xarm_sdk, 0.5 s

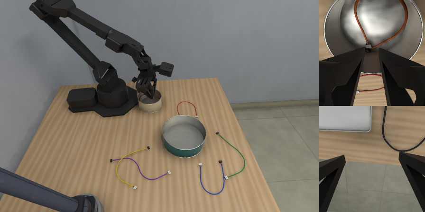R 395 -471 197, -3 -5 -100, -5 100 -5, 66. L 229 410 58, 21 -8 -98, 35 94 0, 17. Camera 193 -163 564, 8 70 -70, 99 -13 -2
right.set_servo_cartesian([394.6, -471.2, 196.9, -177.1, -1.9, -177.2])
right.set_gripper_position(850)
left.set_servo_cartesian([229.2, 409.7, 58.4, 179.9, 12.8, 159.4])
left.set_gripper_position(217)

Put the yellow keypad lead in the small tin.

right.set_servo_cartesian([394.7, -470.9, 197.0, -177.2, -1.9, -177.2])
left.set_servo_cartesian([216.9, 338.9, 89.3, 181.7, 8.8, 169.8])
left.set_gripper_position(294)
